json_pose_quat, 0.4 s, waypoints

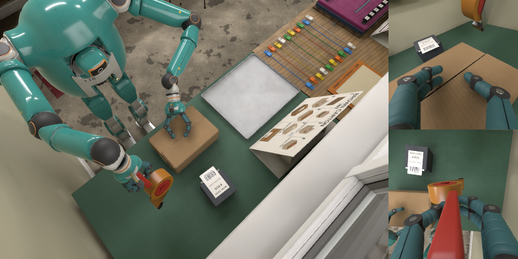R 661 -115 297, 23 6 -97, 13 -99 -4, 16, tips 0 -17 145, 12 16 146, -12 16 146. L 551 114 123, 76 -43 -49, -57 -80 -19, 40, tips 0 29 145, 12 -28 146, -12 -28 147. Base. Camera 896 -59 1096, -30 23 -93, 64 77 -2
{"right": {"position": [0.661, -0.115, 0.297], "rotation": [0.025, -0.991, -0.062, -0.115], "gripper": 0.016, "thumb": [0.000, -0.017, 0.145], "index": [0.012, 0.016, 0.146], "middle": [-0.012, 0.016, 0.146]}, "left": {"position": [0.551, 0.114, 0.123], "rotation": [0.074, 0.807, -0.308, 0.499], "gripper": 0.040, "thumb": [0.000, 0.029, 0.145], "index": [0.012, -0.028, 0.146], "middle": [-0.012, -0.028, 0.147]}, "base": [0.000, 0.000, 0.000]}

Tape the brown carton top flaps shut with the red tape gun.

{"right": {"position": [0.656, -0.123, 0.289], "rotation": [0.024, -0.992, -0.051, -0.115], "gripper": 0.001, "thumb": [0.000, 0.001, 0.137], "index": [0.012, 0.002, 0.141], "middle": [-0.012, 0.004, 0.142]}, "left": {"position": [0.551, 0.115, 0.117], "rotation": [0.072, 0.810, -0.308, 0.494], "gripper": 0.044, "thumb": [0.000, 0.033, 0.147], "middle": [-0.012, -0.029, 0.147]}}
